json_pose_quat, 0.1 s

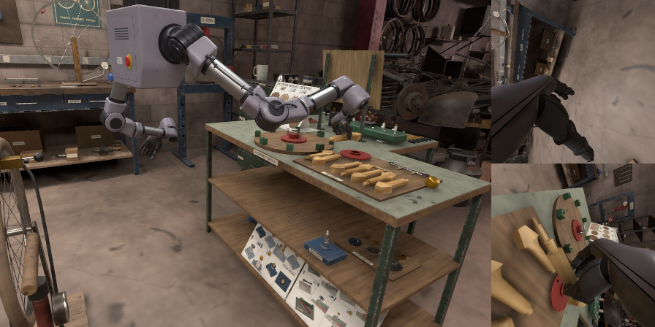R 610 -491 934, 56 -9 -82, 16 99 0, 20, tips 15 29 124, 22 63 125, 5 63 125, -12 43 56, -28 40 51. L 188 446 668, -52 1 -85, -22 -97 12, 96, tips 15 12 123, 26 -105 124, 5 -106 125, -16 -106 122, -40 -102 103. Base. Camera -521 -1138 1232, 63 70 -33, 75 -66 4
{"right": {"position": [0.610, -0.491, 0.934], "rotation": [0.297, 0.078, 0.951, -0.025], "gripper": 0.020, "thumb": [0.015, 0.029, 0.124], "index": [0.022, 0.063, 0.125], "middle": [0.005, 0.063, 0.125], "ring": [-0.012, 0.043, 0.056], "little": [-0.028, 0.040, 0.051]}, "left": {"position": [0.188, 0.446, 0.668], "rotation": [0.029, 0.954, -0.124, -0.271], "gripper": 0.096, "thumb": [0.015, 0.012, 0.123], "index": [0.026, -0.105, 0.124], "middle": [0.005, -0.106, 0.125], "ring": [-0.016, -0.106, 0.122], "little": [-0.040, -0.102, 0.103]}, "base": [0.000, 0.000, 0.000]}

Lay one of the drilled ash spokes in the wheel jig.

{"right": {"gripper": 0.005, "thumb": [0.019, 0.061, 0.111], "index": [0.021, 0.047, 0.119], "middle": [0.005, 0.046, 0.117], "little": [-0.027, 0.039, 0.051]}, "left": {"position": [0.188, 0.445, 0.667]}, "base": [0.001, 0.003, 0.004]}
